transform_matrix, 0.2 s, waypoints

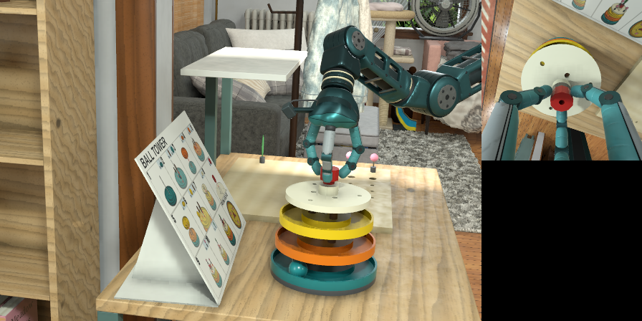R 508 435 213, 1 -1 -100, -7 -100 1, 35, tips 0 -26 152, 22 13 152, -22 13 152. Base. Camera 431 1729 585, 18 -95 -27, -98 -20 3
matrix: 0.997 -0.073 0.011 0.508 -0.073 -0.997 -0.007 0.435 0.012 0.006 -1.000 0.213; gripper: 0.035; thumb: 0.000 -0.026 0.152; index: 0.022 0.013 0.152; middle: -0.022 0.013 0.152
base: 0.000 0.000 0.000

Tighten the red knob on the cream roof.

matrix: 0.949 0.314 0.005 0.509 0.314 -0.949 -0.003 0.435 0.004 0.004 -1.000 0.213; gripper: 0.031; thumb: 0.000 -0.023 0.151; index: 0.019 0.011 0.151; middle: -0.018 0.010 0.151
